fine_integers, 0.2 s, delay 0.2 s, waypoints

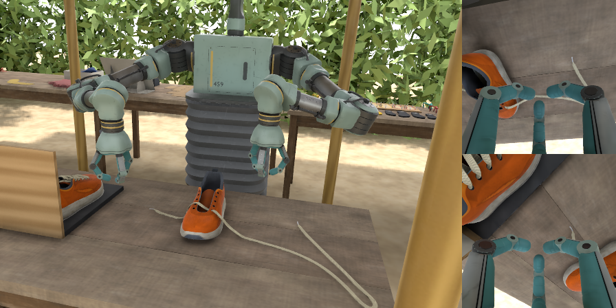R 503 -265 107, -2 1 -100, -22 98 1, 21, tips 0 -23 133, 14 8 133, -14 8 133. L 436 152 140, 1 -1 -100, -29 96 -1, 19, tips 0 22 133, 14 -8 132, -14 -8 133. Base. Camera 1448 172 535, -94 -11 -32, -13 99 5
50312,-26492,10738,3468,-30980,-121,2052,0,-2310,13268,1368,792,13254,-1384,777,13264,43589,15232,13975,-4645,30978,-139,1923,0,2171,13295,1355,-770,13238,-1362,-753,13254,0,0,0

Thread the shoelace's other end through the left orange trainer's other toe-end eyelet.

48872,-26281,11138,5307,-30774,-125,1381,0,-1775,13164,1140,676,13149,-1124,644,13151,44911,20453,9975,-4770,30615,-274,943,0,1561,13089,844,-463,13033,-847,-543,13048,-3,0,-2
